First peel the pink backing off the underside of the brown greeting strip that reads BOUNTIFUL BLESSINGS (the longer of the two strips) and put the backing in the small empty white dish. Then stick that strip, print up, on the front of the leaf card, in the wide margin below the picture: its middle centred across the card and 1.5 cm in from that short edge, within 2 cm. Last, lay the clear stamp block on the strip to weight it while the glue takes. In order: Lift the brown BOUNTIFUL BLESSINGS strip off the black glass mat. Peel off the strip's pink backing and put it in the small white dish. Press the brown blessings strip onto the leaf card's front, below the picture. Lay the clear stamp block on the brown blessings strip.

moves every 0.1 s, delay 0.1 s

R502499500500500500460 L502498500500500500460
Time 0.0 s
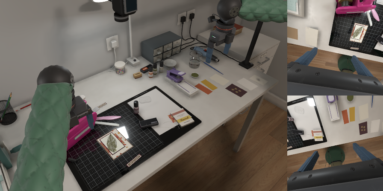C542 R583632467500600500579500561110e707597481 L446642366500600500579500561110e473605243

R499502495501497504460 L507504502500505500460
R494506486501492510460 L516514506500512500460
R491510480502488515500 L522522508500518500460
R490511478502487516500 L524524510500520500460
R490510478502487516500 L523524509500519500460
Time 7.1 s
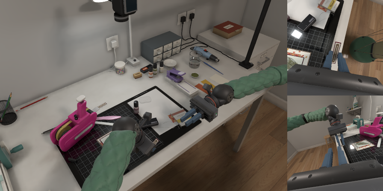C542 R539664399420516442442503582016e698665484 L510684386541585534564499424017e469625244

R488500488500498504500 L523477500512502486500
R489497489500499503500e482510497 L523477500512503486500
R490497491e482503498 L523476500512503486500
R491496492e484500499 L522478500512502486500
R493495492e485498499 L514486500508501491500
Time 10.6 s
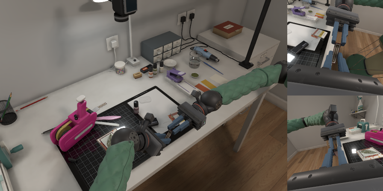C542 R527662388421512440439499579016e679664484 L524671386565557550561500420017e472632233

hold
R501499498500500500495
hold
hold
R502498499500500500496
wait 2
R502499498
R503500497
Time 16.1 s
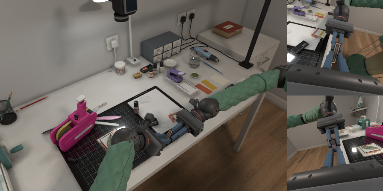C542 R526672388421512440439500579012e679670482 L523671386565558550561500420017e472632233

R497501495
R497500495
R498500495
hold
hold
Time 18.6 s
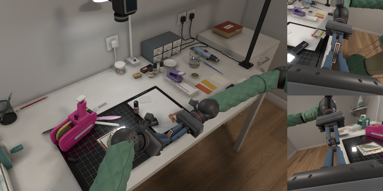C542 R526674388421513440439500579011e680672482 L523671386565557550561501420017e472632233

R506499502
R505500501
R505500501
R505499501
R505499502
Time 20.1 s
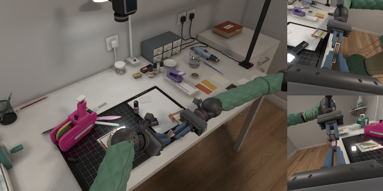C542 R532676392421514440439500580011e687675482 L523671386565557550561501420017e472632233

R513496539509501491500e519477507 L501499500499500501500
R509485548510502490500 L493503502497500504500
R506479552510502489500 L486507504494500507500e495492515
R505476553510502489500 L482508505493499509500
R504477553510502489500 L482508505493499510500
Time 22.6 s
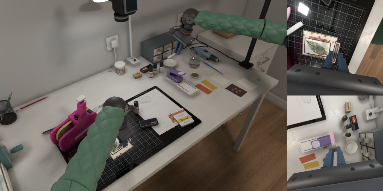C542 R549667536479598506443483580011e679619485 L479694397505600504564500423017e466616270

R505510554511502490500 L497515501
R504519549511502489500 L499515500
R501530539511501490500 L501515499
R498539529510501491500 L501514500
R498544520508501493500 L501508500
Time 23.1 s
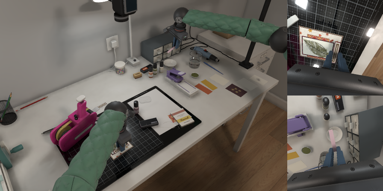C542 R550674563498597524442480579011e660619481 L477703397500600500564500423017e466618274

R498542515507501494500e461527489
R499528508505500496500
hold
R501499499
hold
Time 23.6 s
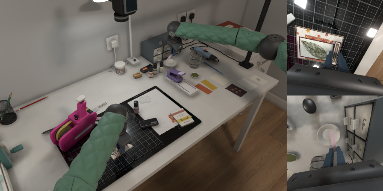C542 R549690570507594533441477577011e651626479 L476705397500600500564500423017e466619274

hold
hold
L502498501
L502498501
R502498499
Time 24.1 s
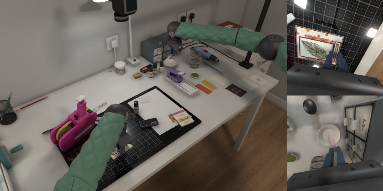C542 R549690570507594533441477577011e650626479 L477705397500600501564500423017e466619274

hold
hold
R501507499
R502516500
R503520501 L501499500500499501500
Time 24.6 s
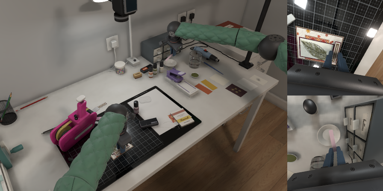C542 R549691570507594533441477577011e650627479 L477705397500600501564500423017e466619274

R503518501
R503517501 L502499500
R504516501500500500513
R503509500
L501499499
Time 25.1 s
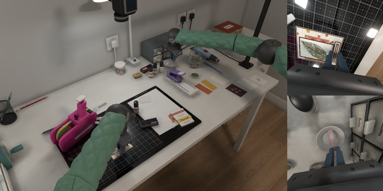C542 R550701571507594533441478577005e650633479 L477705398500600501565501424017e466619274

R502498499
R502494499 L501499500
R503476495500501500500e489493496 L501502500
R503455490499502501540e496480497 L501505500
R503442484498503501540 L502504499
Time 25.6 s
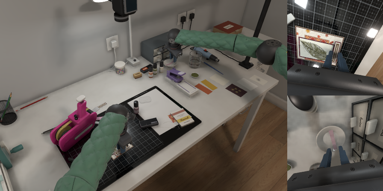C542 R550700570507594533441478578024e651631479 L477706398500600501565501424017e466619274

R500445479497503501525 L502500499500500500510
R491457470496504502500 L501499500499500500507
R482470460495505502500e485491493
R476485452495506502500e480496493 L501499500
R474495451495506502500e479500492 L501498499
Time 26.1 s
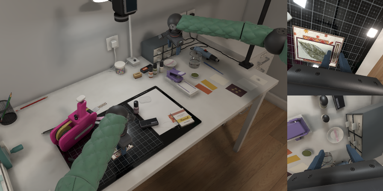C542 R547676557506596527447480582070e655618480 L477708398500600500565500424024e466620275

R472501449495506502500 L501494499e500498507
R472500450495506502500 L502490499
R471501448495506502500 L508490495
R472501449495506502500 L512495490
R471502449495506502500e471510489 L510500492
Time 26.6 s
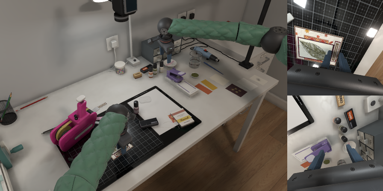C542 R532676532506598519457486589070e649617477 L478705397500600500564500424024e466618274

R471501450495505503500e471508489 L505503497
R471502449495505503500e472507488 L502503500
R472502450494506502500 L501502500
R473503451495506502500 L501502500
R473506450495506502500 L501502500
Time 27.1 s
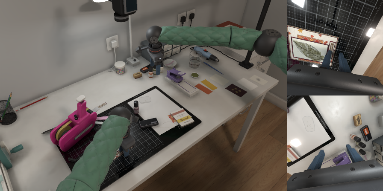C542 R516677506503599510467492594070e639618473 L480707395500600500565500424024e466619273

R477515453495506502500e475517488
R481527456495505502500e477519489 L501498500
R489537469496504502500 L501487500e500497504
R495541479497503502500 L501472499e501491501
R500538488 L498455494e502486493
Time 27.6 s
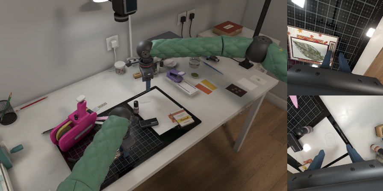C542 R504688483501600502476499597070e631624470 L480707395500600500565500424024e466619273

R502532494 L495452485e503488486
R501518498 L486458472
L478467461
L473476453
L474478452e507508457
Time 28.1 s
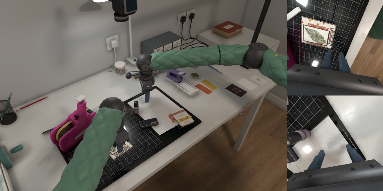C542 R504702480500600500477500597070e630632470 L474686384500600500565500424024e468614258

L474479452e509506457
L474479453
L474479452
L474479453
L473478451
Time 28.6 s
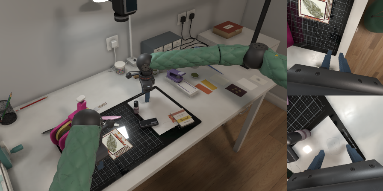C542 R504702480500600500477500597070e630632470 L460676360500600500564500424024e473619234

L476480456
L485487472
L495494489
hold
R502499500
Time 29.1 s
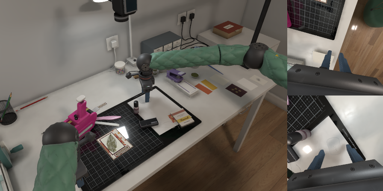C542 R504702480500600500477500597070e630632470 L449669342500600500564500424024e478625220

hold
hold
L502497500
R502498501
R502498501
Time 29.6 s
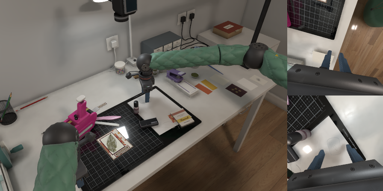C542 R504702480500600500477500597070e630632470 L449669342500600500565500424024e478625219

hold
hold
hold
R500504498500501500494
R499510496
R499513497500501500500
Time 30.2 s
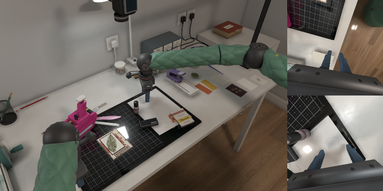C542 R504702480500600500478500597070e630632470 L450669342500600500565500424024e478625220

R500511499
R501506500
hold
hold
R502498500500500500492
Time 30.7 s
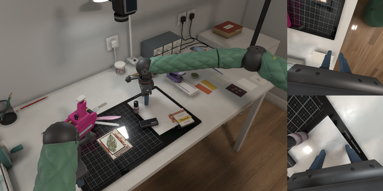C542 R503708479500600500479500598064e629635470 L450669342500600500565500424024e478625219

R502498500
hold
R501498499500500500492
hold
R501498500500500500492
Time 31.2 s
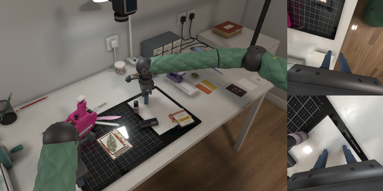C542 R503707479500600500479500598048e629635470 L449669342500600500565500424024e478625219

hold
R502498500500500501492
hold
R502498500500500500500
hold
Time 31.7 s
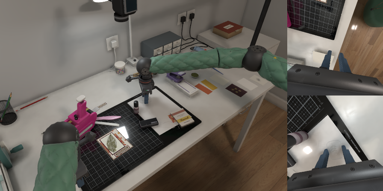C542 R503707479500600500479500598042e630635470 L450669342500600500565500424024e478625219

hold
hold
R501498499
R501499500
hold
R501499500
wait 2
R501481499500499500500
R501463498500498500500
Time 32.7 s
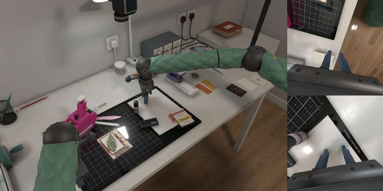C542 R503707479500600500479500598042e629635470 L450669342500600500565500424024e478625220

R500452496500497501500e494481496
R500455491500496500500e492482494
R495460480500495500500e487485491
R491472466500494500500e481490488
R486482455500493500500
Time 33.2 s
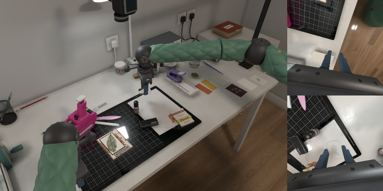C542 R502688475500600500473500596042e629626469 L450669342500600500565500424024e478625219

R486493451500492500500
R485498447500491500500
R486499447500492500500e473503482
R486499447499492500500e471502481 Le499495504
R485498447499492500500e471503479
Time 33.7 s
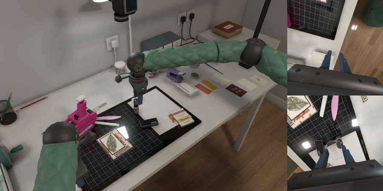C542 R494684451500600500460500592042e621623464 L449669342500600500565500424024e478625220

R485498447500492501500e472504479
R485498447500492501500e470505477
R486497448500492500500e471506476
R486498448500492500500e469506474
R486500449500492500500e470507473
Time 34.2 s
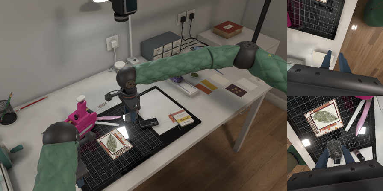C542 R486684423500600500447500585042e609622455 L449669342500600500565500424024e478624220

R486502450499492501500e469506472
R489511459499494501500
R492519469500495501500
R496526482500497500500
R498528491
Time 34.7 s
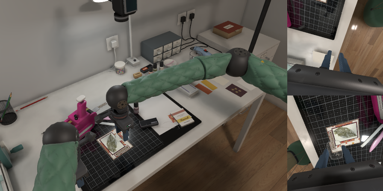C542 R479689401500600500437500578042e598625445 L449669342500600500565500424024e478624220

R499529495500499500500
R500528495e491520491
R501517497e492513492
Re493507493
hold
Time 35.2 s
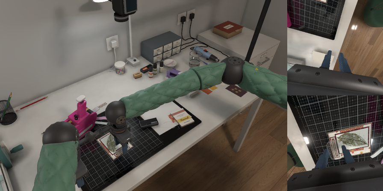C542 R477703398500600500436500576042e596632443 L449669342500600500565500424024e478623220

hold
hold
hold
R501501500
R501503500
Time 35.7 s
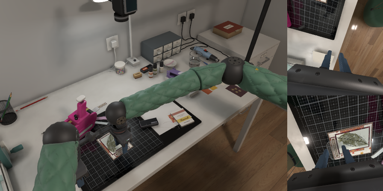C542 R477703398500600500436500577042e596632443 L449669342500600500565500424024e478624220

R501505500
R502505500
R502505500
R501503500
hold
